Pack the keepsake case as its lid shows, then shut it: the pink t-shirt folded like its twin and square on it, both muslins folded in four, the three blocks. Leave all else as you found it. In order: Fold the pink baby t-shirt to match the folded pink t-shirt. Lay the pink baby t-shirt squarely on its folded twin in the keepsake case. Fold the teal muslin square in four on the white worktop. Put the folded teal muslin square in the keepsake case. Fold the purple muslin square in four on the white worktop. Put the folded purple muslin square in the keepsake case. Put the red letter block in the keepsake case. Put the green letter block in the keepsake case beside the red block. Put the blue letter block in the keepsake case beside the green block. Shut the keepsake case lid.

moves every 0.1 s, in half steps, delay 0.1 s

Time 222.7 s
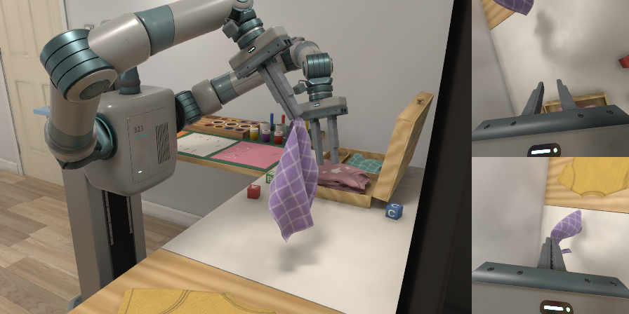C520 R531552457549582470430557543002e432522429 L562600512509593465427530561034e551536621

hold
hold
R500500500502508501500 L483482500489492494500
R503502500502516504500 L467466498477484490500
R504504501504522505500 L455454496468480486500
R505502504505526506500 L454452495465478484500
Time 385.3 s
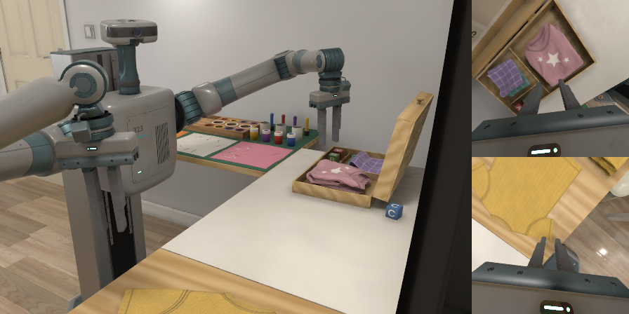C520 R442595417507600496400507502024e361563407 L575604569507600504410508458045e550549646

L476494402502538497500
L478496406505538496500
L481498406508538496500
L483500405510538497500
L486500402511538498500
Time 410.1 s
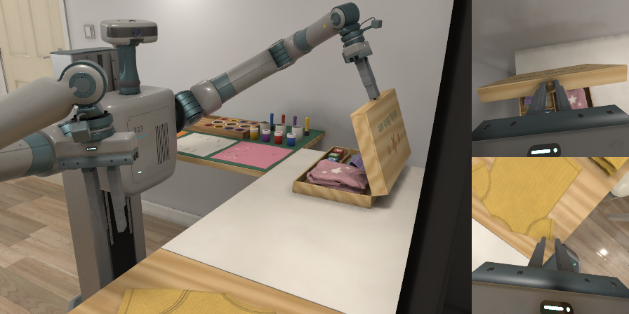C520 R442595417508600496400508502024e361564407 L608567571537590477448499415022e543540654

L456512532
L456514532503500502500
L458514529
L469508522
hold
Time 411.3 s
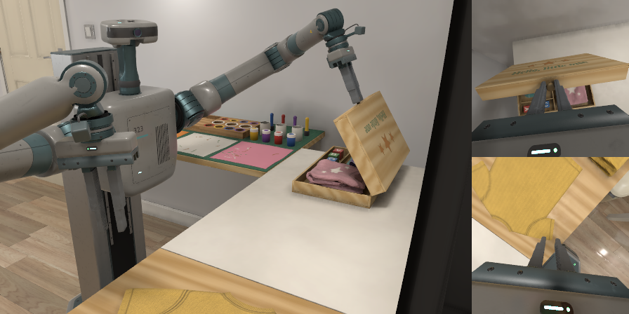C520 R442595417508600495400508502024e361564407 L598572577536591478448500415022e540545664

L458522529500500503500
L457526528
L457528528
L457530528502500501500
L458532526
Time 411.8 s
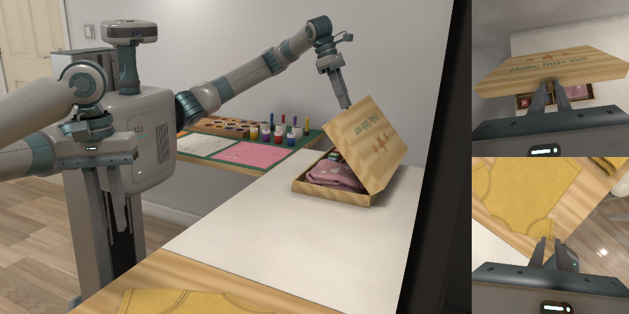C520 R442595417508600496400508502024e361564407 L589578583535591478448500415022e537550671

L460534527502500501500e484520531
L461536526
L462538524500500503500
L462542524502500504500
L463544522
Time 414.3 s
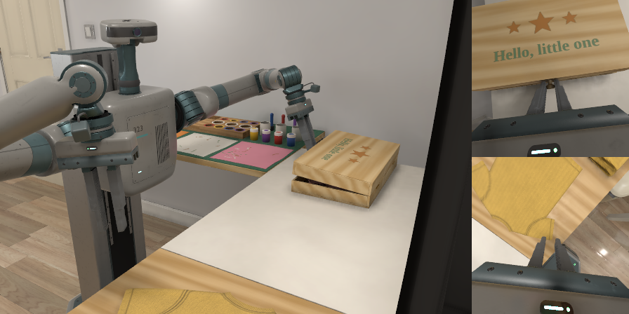C520 R442595417508600495400508502024e361563407 L568618596531593481448500414021e526572690

L496508502
L495512504
L495512504
L496512502
L496512502502500501500
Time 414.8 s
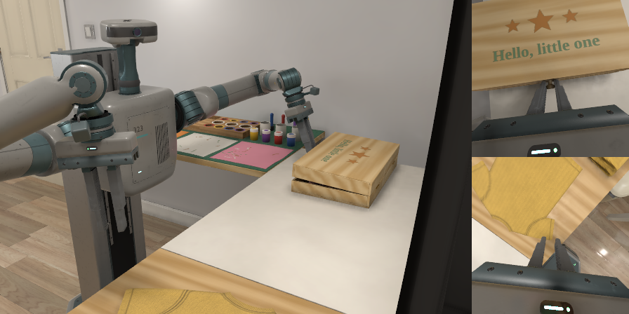C520 R442595417508600495400508502024e361564407 L567621596531593481448500415022e526573690

L496510502
L496510502
L496510502
L496510502
L496508502
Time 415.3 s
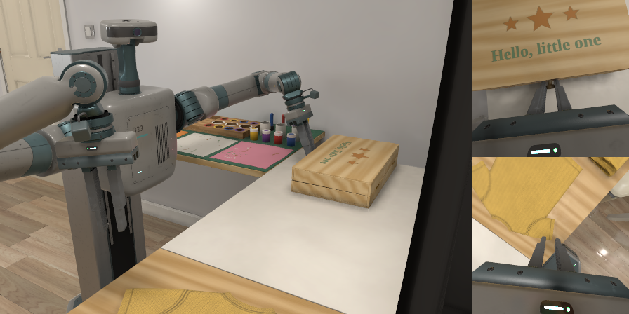C520 R442595417508600495400508502024e361564407 L567624596531593481448500415022e526574690

L496508502
hold
hold
hold
L496504502500500503490
R499498502500500500508 L496500502500500503510
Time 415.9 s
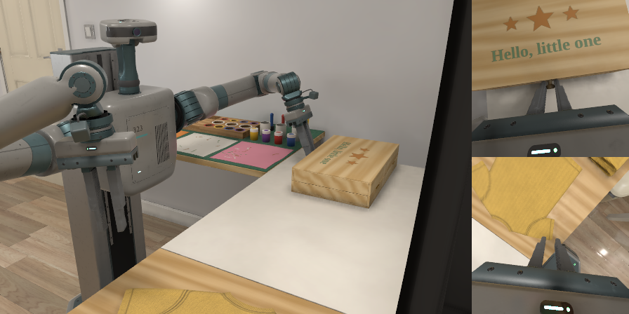C520 R442595417508600495400508502024e361564407 L567624596532593481448500415021e526574690

hold
R499498502500500500508 L499498502500500500515
L500496500500500500500
R497498500500500500510 L499494502500500500505
L491488506502500501500
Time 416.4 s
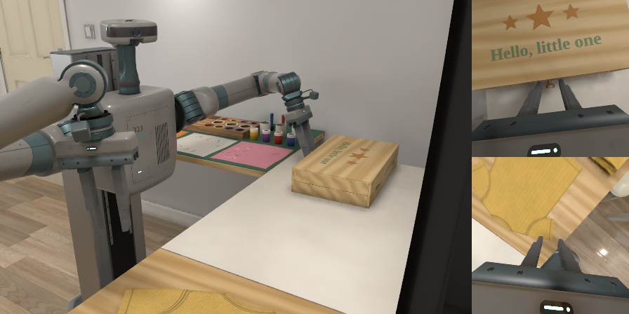C520 R442595417508600496400508502050e361564407 L567624596531593481448500415050e526574690

R499498502500500500510 L483478510500500503505
R499498502 L476472515502500504500
R499498502500500500510 L474470515502500504506
L474470515
R499498502500500500514 L473468512502500504517
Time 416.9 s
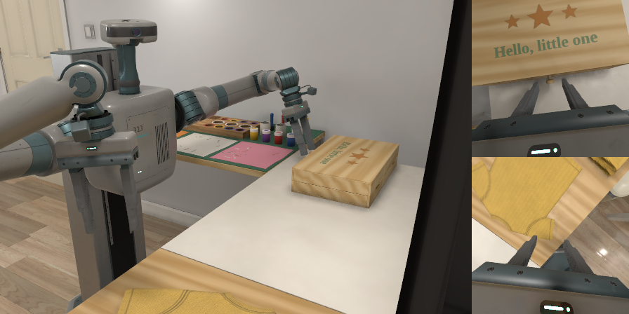C520 R442595417507600496400507502070e361563407 L563619598529594482448500415060e524574691

L468462503504500505500e505478494
R497498500500500500515 L460456490505500506517e515462484
R498500499 L454450481505500506500
R498500499500500500515 L451450478506500509517
L451450478506500509500
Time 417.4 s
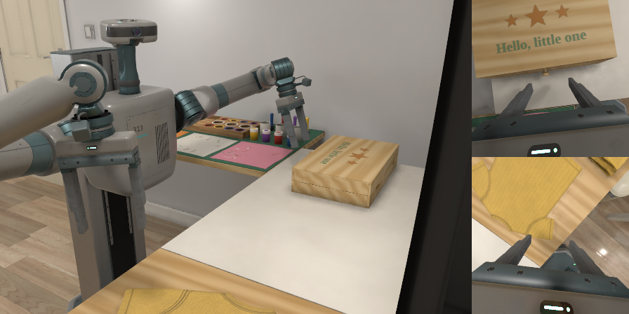C520 R442595417507600496400507502112e361563407 L556610597526595485448500415108e527567688

R499498502500500500514 L451448478506500509517
L451448478506500509500
L454452481506500509500
L467466488
L482482494
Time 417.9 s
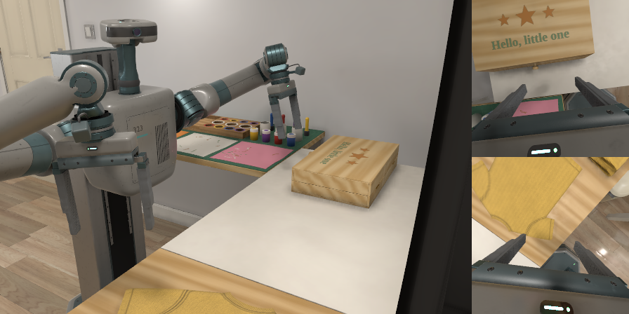C520 R442595417507600496400507502128e362563407 L546600593519597489448500414128e531557681

hold
hold
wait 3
L500500500
R497500500
hold
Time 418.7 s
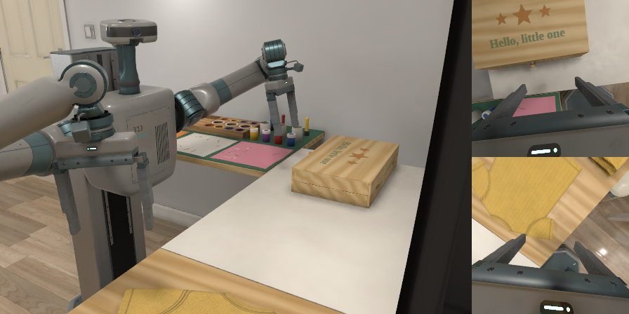C520 R442595417507600496400507502128e361563407 L544599592518598489448500414128e531557681

hold
hold
hold
hold
hold
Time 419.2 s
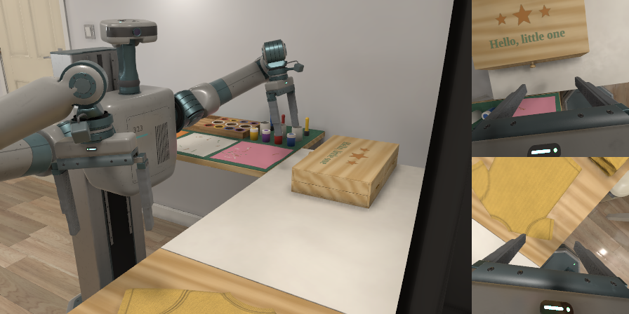C520 R442595417507600496400507502128e361564407 L544599592518598489448500414128e531557681

hold
hold
hold
hold
hold
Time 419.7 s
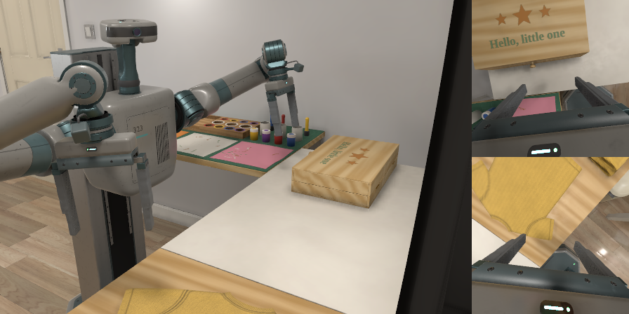C520 R442595417507600496400507502128e361564407 L544599592518598489448500414128e531557681

done
